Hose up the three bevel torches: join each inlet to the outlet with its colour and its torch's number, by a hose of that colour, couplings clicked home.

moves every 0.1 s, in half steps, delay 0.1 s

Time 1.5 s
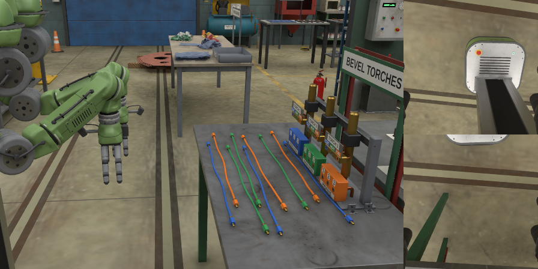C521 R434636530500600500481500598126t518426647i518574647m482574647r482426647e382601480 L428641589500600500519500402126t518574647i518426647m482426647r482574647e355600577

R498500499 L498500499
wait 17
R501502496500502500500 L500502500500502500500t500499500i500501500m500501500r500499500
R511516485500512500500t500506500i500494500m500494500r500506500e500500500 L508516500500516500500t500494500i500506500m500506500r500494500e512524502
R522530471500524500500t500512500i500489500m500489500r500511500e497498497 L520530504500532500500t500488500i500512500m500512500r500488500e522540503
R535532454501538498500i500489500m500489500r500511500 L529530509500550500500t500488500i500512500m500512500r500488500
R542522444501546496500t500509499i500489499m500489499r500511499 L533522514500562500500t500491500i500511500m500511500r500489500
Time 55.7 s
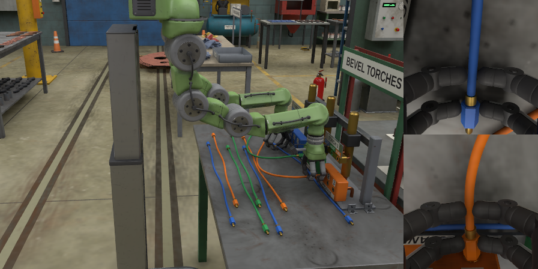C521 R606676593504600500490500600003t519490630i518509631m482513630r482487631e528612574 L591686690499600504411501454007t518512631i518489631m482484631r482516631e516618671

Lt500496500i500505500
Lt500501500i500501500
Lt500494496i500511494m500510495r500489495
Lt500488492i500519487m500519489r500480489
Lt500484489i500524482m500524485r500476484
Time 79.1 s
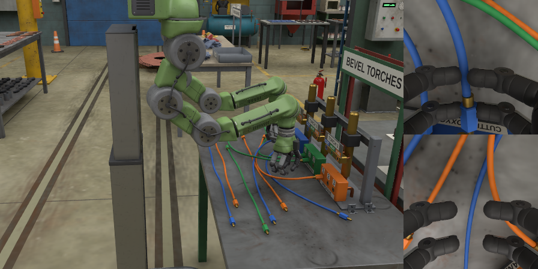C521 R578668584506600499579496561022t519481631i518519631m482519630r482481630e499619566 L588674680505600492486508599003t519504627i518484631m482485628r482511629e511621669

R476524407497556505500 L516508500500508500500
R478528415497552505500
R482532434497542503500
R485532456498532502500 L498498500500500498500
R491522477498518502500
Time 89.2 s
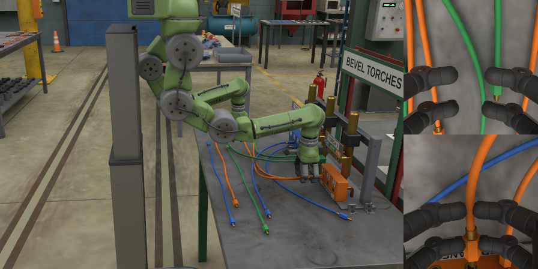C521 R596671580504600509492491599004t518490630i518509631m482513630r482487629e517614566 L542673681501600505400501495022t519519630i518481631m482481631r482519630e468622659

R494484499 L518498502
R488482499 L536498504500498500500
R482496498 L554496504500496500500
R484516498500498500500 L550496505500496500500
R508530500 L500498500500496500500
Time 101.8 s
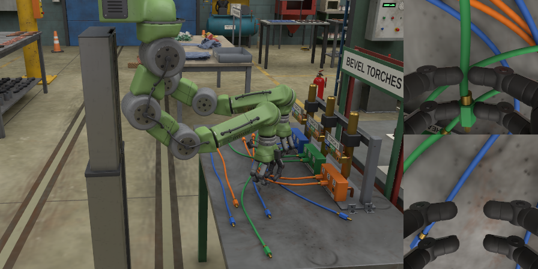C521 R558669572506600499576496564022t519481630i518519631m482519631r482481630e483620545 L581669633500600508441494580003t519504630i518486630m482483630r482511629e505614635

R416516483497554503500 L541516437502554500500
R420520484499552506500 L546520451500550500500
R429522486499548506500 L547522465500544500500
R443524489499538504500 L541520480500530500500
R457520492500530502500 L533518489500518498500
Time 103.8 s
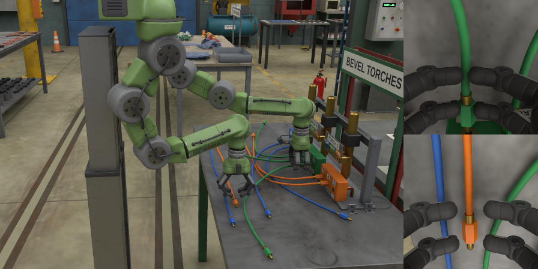C521 R531681567500600495600501509022t519481630i518519631m482519631r482481630e462624537 L598676619503600509494491599003t519504630i518486630m482483630r482510629e520604627

R496528501 L510496502
R498520502 L508498502
R496510499 L506498501
R498506500 L504498501
hold
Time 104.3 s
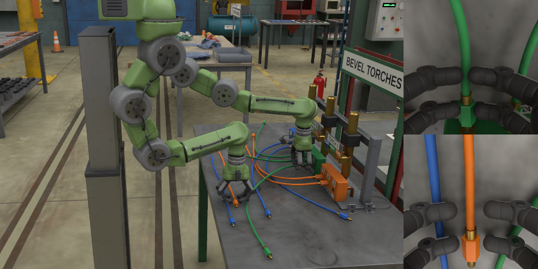C521 R531686567500600495600501509022t519481629i518519631m482519631r482481630e462625536 L601676619503600509494491599003t519504630i518486630m482483630r482510629e524602627

Rt500500502
Rr500500501
R498504500
Rt500502501i500497500m500497500r500502501 L500498500
R498508500t500504501i500495500m500495500r500505500 L506498501
Ri500495500r500505500 L510498502
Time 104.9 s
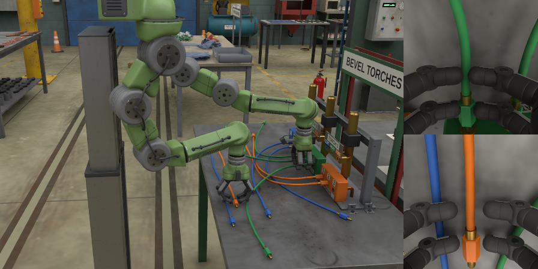C521 R531686567499600496600501509021t519482630i518518631m482518631r482481631e462625537 L601676619503600509494491599003t519504630i518486630m482483630r482511629e524601627

Rt500499501i500495500m500495500r500505500 L514496501
Rt500498500i500495500m500495500r500505500 L516496502
Ri500495500m500500499r500501500 L518496502
R500510500i500495500m500501500 L518496502
R500510500498500498500i500495500 L516494502
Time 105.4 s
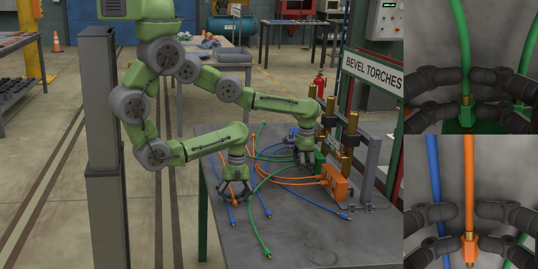C521 R531686567499600495600501509013t519482629i518511631m482514631r482483631e462625537 L603676620503600509494491599003t519505630i518486630m482483630r482510629e527598627

Ri500495500r500501500
Ri500495500 L504494499
Ri500495500r500501500 L498494500
R498508500i500495500r500501500 L494494499
Rt500501501i500499499m500499499 L492496498
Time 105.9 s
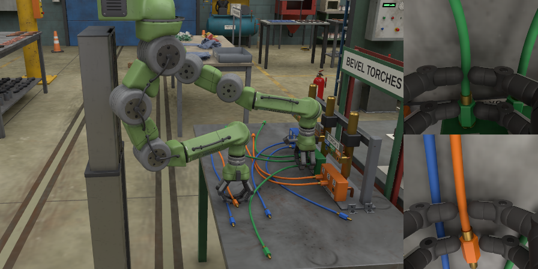C521 R531686567499600495600501509007t519481629i518504631m482515631r482482631e462625537 L604676620503600509494491599003t519504630i518486630m482483630r482510629e528597627

Rt500508498i500491494m500489495r500511495 L492496498
Rt500514494i500483486m500481488r500520488 Lm500524484
Rt500517492i500478482m500477485r500525485
Rt500514493i500481485m500483489r500521489
Rt500514493i500480485m500482489
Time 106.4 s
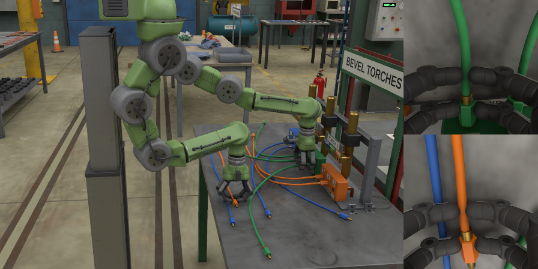C521 R531686568499600495600501509004t519484629i518503630m482511629r482483629e462625536 L604676620503600509494491599003t519505630i518486630m482484630r482511629e527598627

Rt500514493i500479484m500481488r500522488
Rt500515493r500523488
R498504498t500516492i500478483m500480487r500524487
R498486498i500477482m500479486r500525486 Lt499491492i500518489m500518489r500485490
R506466499t500517491i500476481m500478485r500526485 L494496501t499504498i500506497m500507496r500498497
R535440500i500475480m500477484 Lt500513500i500496500m500498500r500507501
R567424501r500526484 L494494501t500514500i500494501m500497500r500509501
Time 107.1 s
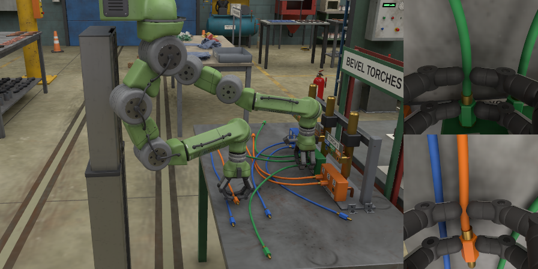C521 R532682567500600495600501509003t519486630i518504631m482511630r482484630e462625537 L604676620503600509494491599005t518507630i518487630m482484630r482512629e527598627

R598434501 L496492501t500512501i500493501r500509502
R612458502500498500500i500474479 L496488501t500505501i500496501r500505501
R604478503500486500500t499517489r500526483 L485474505t500501500i500499500r500501500
R588488501498470498500 L464462506500498500500t500499500
R567492501501454496500t500517489m500476483 L429460515500482500500r500499500
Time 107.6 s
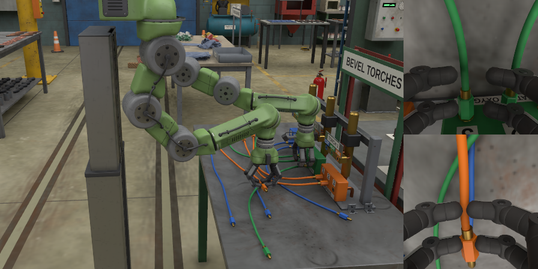C521 R557670568500600495599501515003t518486630i518504631m482511630r482484630e483621545 L602672620504600509494491599023t518520631i518480631m482481631r482520631e525600627

R553492500501446494500 L398468526498464500500
R547492500503442495500 L386482542498450502500
R549494501503442495500 L389496555498444502500
R553494501503442497500 L399506566498440502500e419534531
R555496500503442497500 L408510574498440502500e421532532
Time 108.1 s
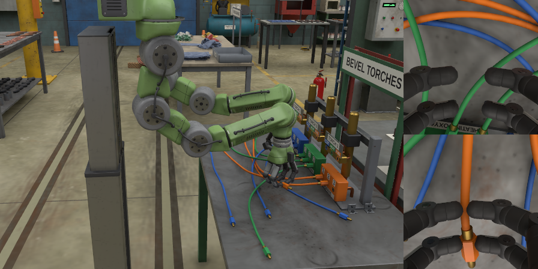C521 R572669568504600498580498559003t519486630i518504632m482511630r482484630e495618548 L577666629503600508459494591023t518519630i518481630m482481631r482519631e502612633

R555496500503442497500 L411512577498440502500
R553498500503442497500 L409512578498438502500
R551500499503444497500 L408510580498438500500
R549506501505444497500 L408510580498440500500
R547514500504442499500 L408512580498440500500
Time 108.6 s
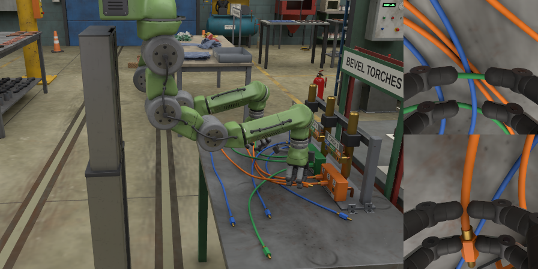C521 R588669568505600504536494593003t519486630i518505632m482511630r482484630e509613549 L553669651500600505415497553023t518519630i518481630m482481631r482519631e477618641

R547518500502442498500 L409512578500440500500
R545520502502446498500 L409512578500438498500
R539520500504454499500 L411514577502440498500
R533520499502468498500i500473478 L417518572502444498500
R529518500502482498500 L422522565502448500500
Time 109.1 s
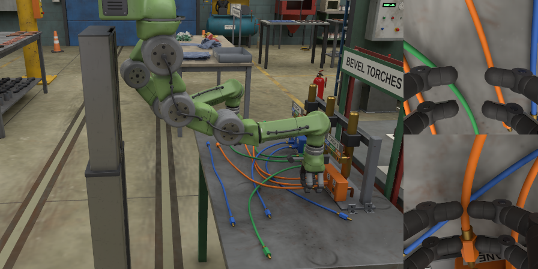C521 R598674568502600508496492600003t519486630i518505632m482511630r482484630e519609550 L533672669500600505400499509023t518519630i518481630m482481631r482519631e462619640

R516510502 L435524551500456500500
R504502499500498498500 L451522538500468498500
L472514523502482498500
hold
R498498500 L498498500
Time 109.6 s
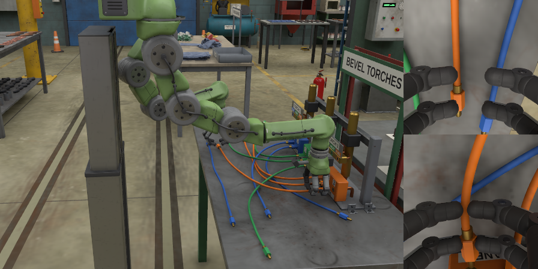C521 R601676568503600509491492599003t519486630i518505632m482511630r482484630e524607550 L521677679500600504402500480023t518519630i518481630m482481631r482519631e455620636

hold
L500500498
R503498503500506500500 L508508500
R511498505500512500500 L516516502500500502500
R513498505 L516524503
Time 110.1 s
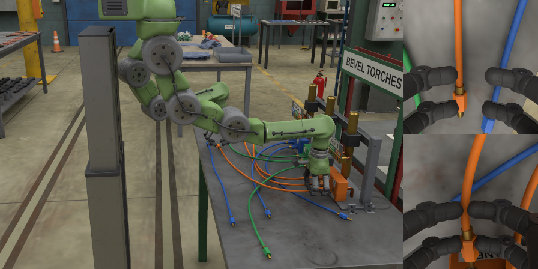C521 R603676569503600509495492600003t519486630i518505632m482511630r482484630e525607550 L522678679499600505402500480023t518519630i518481630m482481631r482519631e457620637

R512498503 L514526503502500500500
R510500500 L508526500
R511498498 L500526498
R507496497 L498520500
R502496498 L498516500
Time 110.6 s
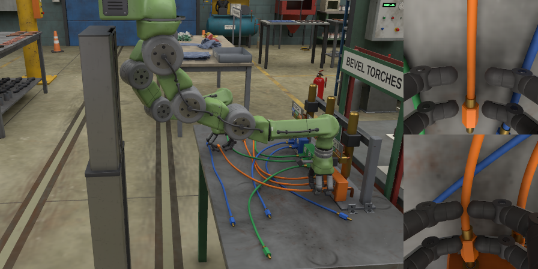C521 R606676569503600508496492600003t519486630i518505632m482511630r482484630e528605551 L525685680498600505402499480023t518519630i518481630m482481631r482519631e458622638

R502496500 L498508500
hold
hold
R506496499 L497502505t500498500i500502500m500503500r500497500
R512496501 L495504511t500495500i500505500m500505500r500495500
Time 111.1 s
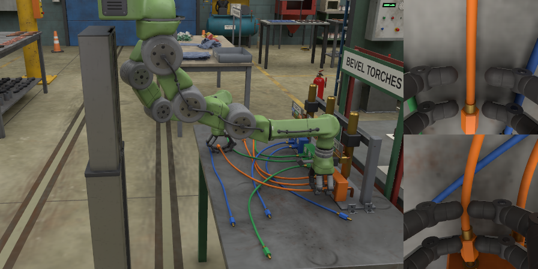C521 R606676570503600509496492600003t519486630i518505632m482511630r482484630e528604551 L525686680499600505402500480022t518519630i518481630m482481631r482519631e458622638

R516496502
R516496502 Li500504501m500505500r500495500
R518494500r500527483 Lt500498501i500504501m500499500r500500499
R520494500 Lt500498501i500504501
R518496500 Lt500497500i500505500m500500499r500501499
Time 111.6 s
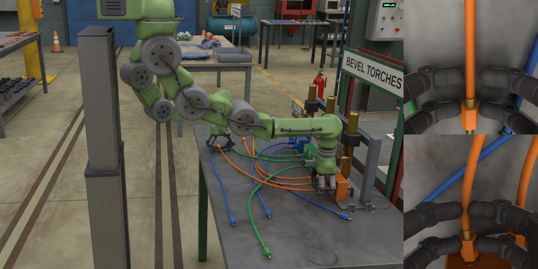C521 R608676570503600509496491600003t519486630i518505632m482511630r482484631e532602551 L524686681499600505402500480011t518514630i518487630m482484631r482516631e459622638

Lt500497500i500505500
R506494499 Lt500497500i500505500
R500494498 Lt500497500
R498496500 Lt500499500i500500501
R496496499 Lt500495497i500508495m500509496r500491496
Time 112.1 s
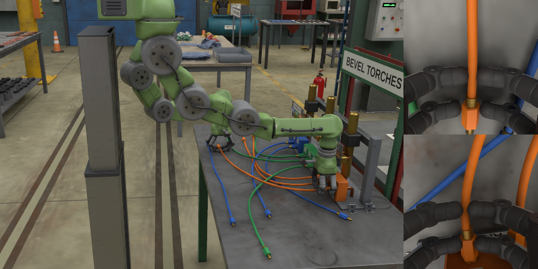C521 R609676570503600509496491600003t519486630i518505632m482511630r482484631e532602551 L524686681499600505402500480005t518512630i518491630m482484630r482517630e459622639

Lt500489493i500517489m500518490r500482490
Lt500485489i500523482m500524484r500476484
Lt500485490i500523483m500522486r500477485
Li500523484
hold
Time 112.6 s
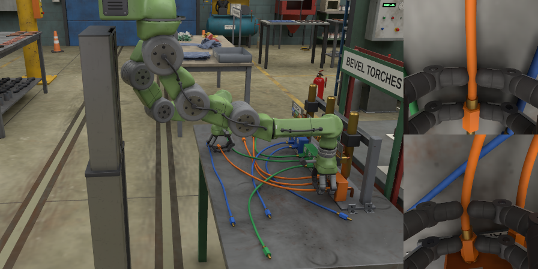C521 R609676570503600509496492600003t519486630i518505632m482511630r482484631e531603551 L525687681499600505402500479003t518510629i518491629m482488628r482514629e459622638

L496498499
Rt500512492i500482485m500483488r500521488 L496488499
R498496500t500502497i500499494m500497496r500508495 L498472500
Rt500496500i500513498m500507500r500498499 L498450500500500500500e505494503
R498494500t499494501i500515499m500509501r500497500 L498436500e507494504
R498490500t499493501i500514499m500509501r500496500 L500440500e507490504
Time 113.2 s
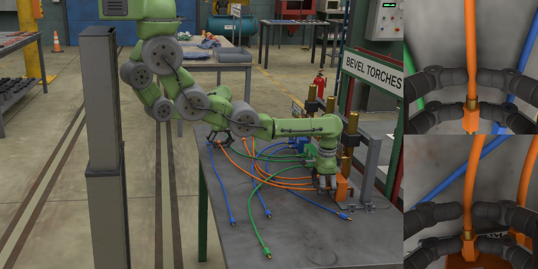C521 R609676570503600509496492600014t519484630i518513630m482515630r482483630e531603551 L524678681499600505402500480003t518510629i518491629m482488628r482514629e459621638

R496488499t500497501i500507501m500505501r500497501 L500454500
R488478499i500501500m500501500 L500476500
R474470496t500501500
R446464494 L498498500
R420468492
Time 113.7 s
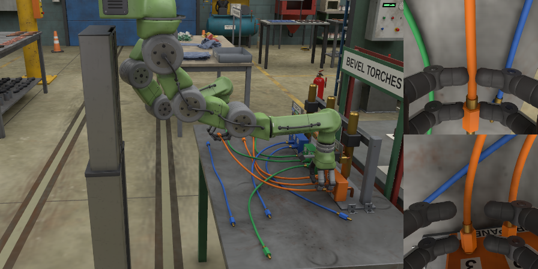C521 R604670569504600509496492600023t518481631i518519630m482520631r482481631e525605550 L525672681498600505402499479003t518510629i518491629m482488628r482514629e459620639

R408478492
R410486490
R426492492
R444496494
R468498497
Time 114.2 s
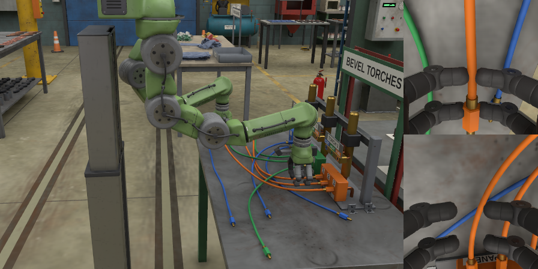C521 R585666568504600509496491600022t518481631i518519630m482519631r482481631e508612548 L524672681498600505402499479003t518510629i518491629m482488628r482514629e459620639

hold
hold
hold
hold
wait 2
R497498497 L497498497
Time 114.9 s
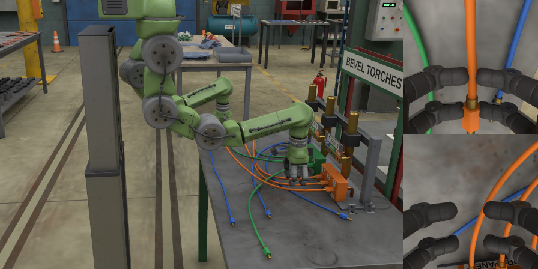C521 R583666567503600509496492600022t518481631i518519630m482519631r482481631e505612547 L524672681498600505402499480003t518510629i518491629m482488628r482514629e459620639

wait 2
R498500500
hold
B502496500
B509486500
B518472500
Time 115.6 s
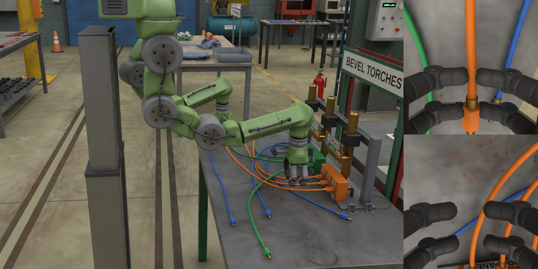C521 R583666567503600508496492600022t518481631i518519630m482519631r482481631e505612547 L524672681498600505402499480003t518510629i518491629m482488628r482514629e460620638

B524462500
B526460500
B522466500
B514478500
hold
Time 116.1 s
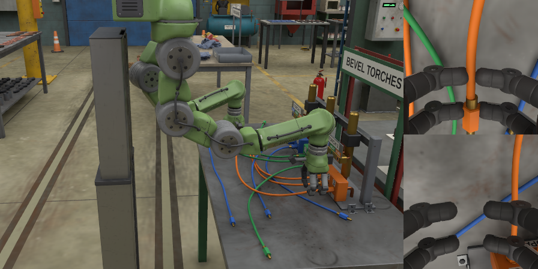C521 R598667548502600509496491599022t518481631i518519630m482519631r482481631e519612530 L539672662498600506402499480003t518510629i518491629m482488628r482514629e474620621

hold
hold
hold
hold
hold
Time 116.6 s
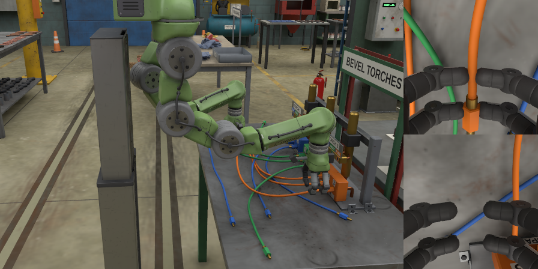C521 R595665551504600508496492600022t518481631i518519630m482519631r482481631e519612530 L537672665499600505402500479003t518510629i518491629m482488628r482514629e473620621

hold
hold
hold
hold
hold
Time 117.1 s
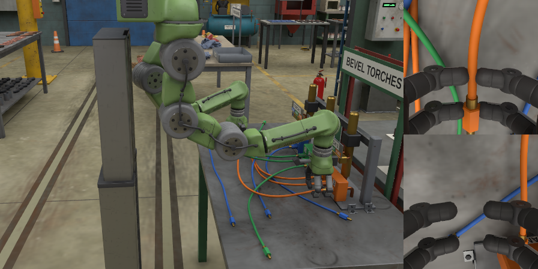C521 R597666549503600509496491600022t518481631i518519630m482519631r482481631e519612530 L539672663498600506402499480003t518510629i518491629m482488628r482514629e473620621

hold
hold
hold
hold
hold
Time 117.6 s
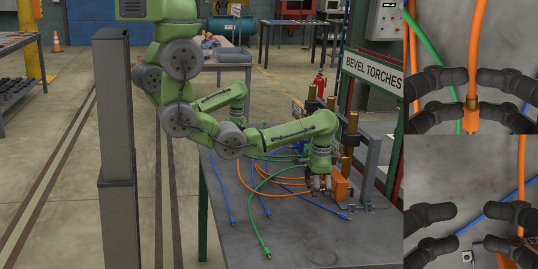C521 R597666550503600509496492600022t518481631i518519630m482519631r482481631e519612530 L538672663498600505402499480003t518510629i518491629m482488628r482514629e473620621

hold
R487498477500512500500 L506494483
R476498450498524500500 L518488463500504500500
R461498416498538500500 L523482450500522500500
R450496393496548501500 L524480446500542500500
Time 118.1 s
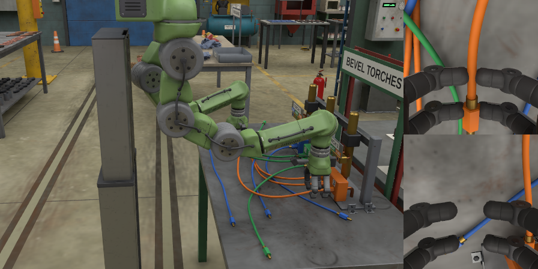C521 R594666543504600507507492599022t518481631i518519630m482519631r482481631e514614527 L541671659498600505402499482003t518510629i518491629m482488628r482514629e473619621

R444496383496556501500 L524482446498554500500
R444496383496558501500 L523484450498556500500
R444496383495556503500 L525484452498558498500
R444496383495556503500 L525484452498558498500
R444498383495556503500 L525484452498558500500
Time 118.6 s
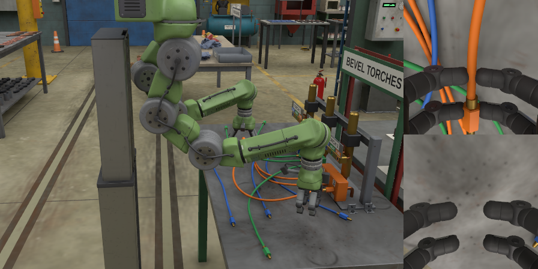C521 R581665516506600503548494587022t518481631i518519630m482519631r482481631e502617522 L547667647501600506403500525003t518510629i518491629m482488628r482514629e474619621

R446498385495556505500 L525484452498556500500
R449496388495554505500 L523484450498558500500
R453496397495550505500 L523484450498558500500
R459498415497540503500 L523482452500558500500
R467498435497530503500 L523484452500556500500e525504499
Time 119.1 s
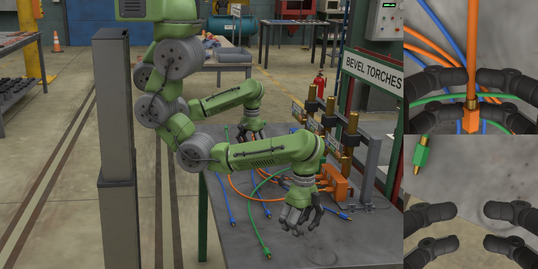C521 R568664488504600498583498555022t518481631i518519630m482519631r482481631e497617518 L553663634504600504428500570003t518510629i518491629m482488628r482514629e477618622

R480498463498518502500e499492496 L523484452498556500500e527506500
L523484452498558502500i500523484
L523482454498558502500
L525484450498554500500
L536476432498538500500
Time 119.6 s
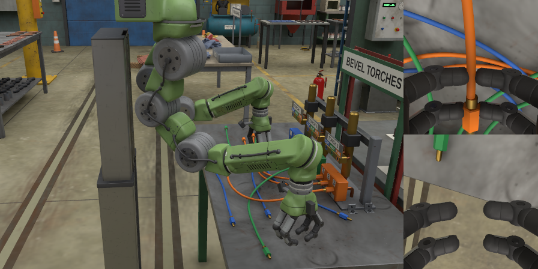C521 R564664479502600497591499543022t518481631i518519630m482519631r482481631e496616517 L560659622504600501472500596003t518510629i518491629m482488628r482514629e483619621

L544472413500522500500
L551466399
L553466393
L555464391
L555464391
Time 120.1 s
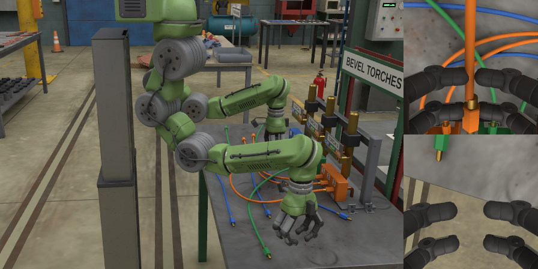C521 R564664479502600496590500543022t518481631i518519630m482519631r482481631e496616517 L573652597504600501491499600003t518510629i518491629m482488628r482514629e501611614

Re500498500 L560466395e577468448
L565470402
L574480418
L577490439
L569500464
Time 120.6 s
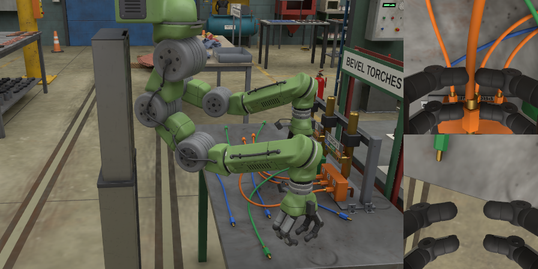C521 R564664479502600496590500543022t518481631i518519630m482519631r482481631e496616517 L588645574503600501491499600003t518510629i518491629m482488628r482514629e518603602

L553502483
L529502498
hold
hold
hold
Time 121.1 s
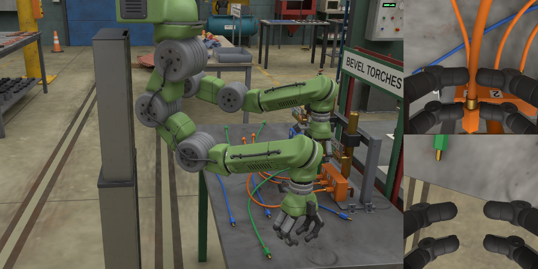C521 R564664479502600496590500543022t518481631i518519630m482519631r482481631e496616517 L600646568504600501491500600003t518510629i518492629m482488628r482514629e528598598

L498500502
hold
R502500502 L500500502
L502500502
R500498502
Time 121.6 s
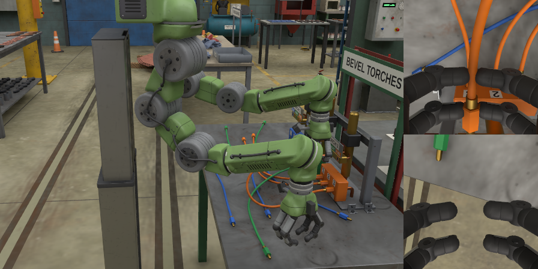C521 R565664479502600497590500543022t518481631i518519630m482519631r482481631e496616517 L600646568504600500491500600003t518510629i518492629m482488628r482514629e528598598

hold
hold
L502506500
L508510500
L512508501
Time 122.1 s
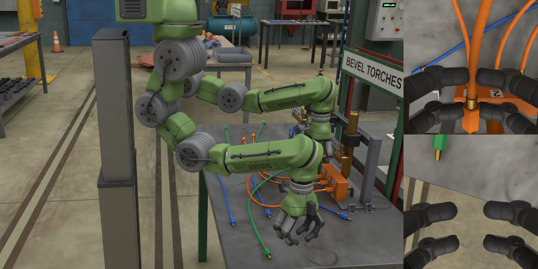C521 R565664479502600496590500543022t518481631i518519630m482519631r482481631e496616517 L601647568504600500491500600003t518510629i518492629m482488628r482514629e528598598

L514500501
L510500502
L507498504
L505498503
L507496504
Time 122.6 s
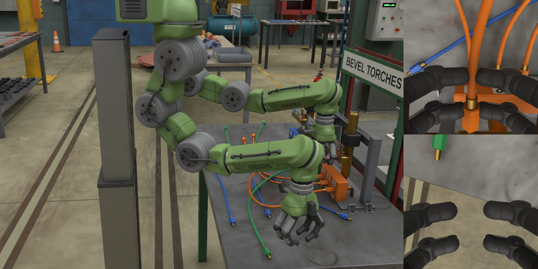C521 R565664479502600496590500543022t518481631i518519630m482519631r482481631e496616517 L604648568504600500491500600003t518510629i518492629m482488628r482514629e531597597

L507498504
L505498503
hold
hold
hold
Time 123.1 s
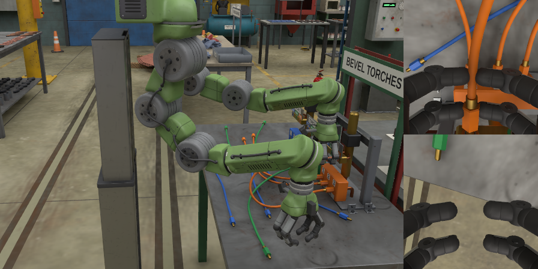C521 R565664479502600497590500543022t518481631i518519630m482519631r482481631e496616517 L606648568504600500491500600003t518510629i518492629m482488628r482514629e532596597

L503498503i500523484
L510498502
L514498503
L516498503
L516496503
L518496504
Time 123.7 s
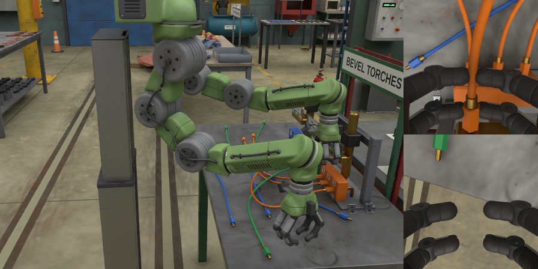C521 R564664479502600496590499543022t518481631i518519630m482519631r482481631e496616517 L608648568504600500491500600003t518511629i518492629m482488628r482514629e535594597

hold
hold
L503498503
L497498503
L495498503
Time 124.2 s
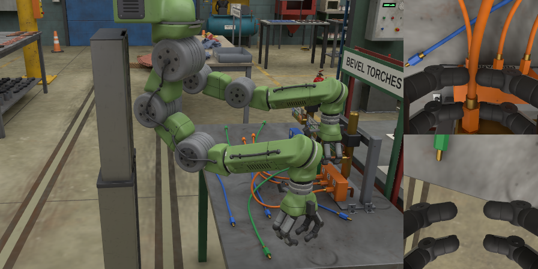C521 R564664479502600497590499543022t518481631i518519630m482519631r482481631e497616517 L609648569505600500491500600003t518511629i518492629m482488628r482514629e535594597

L494498501
hold
hold
hold
hold
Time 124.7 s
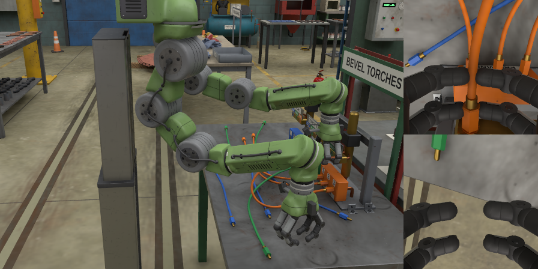C521 R565664479502600497590500543022t518481631i518519630m482519631r482481631e496616517 L609648569504600500491500600003t518511629i518492629m482488628r482514629e534594597

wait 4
L498498502t500489493i500518488m500517490r500482489
Lt500498498i500505496m500506497r500493496
L497494503t500507501i500492501m500495502r500503501
L497492503t500508501i500489501m500493502r500505501
L495486503t500509501i500488501m500493502r500505501
L483472502t500504501i500493501r500504501
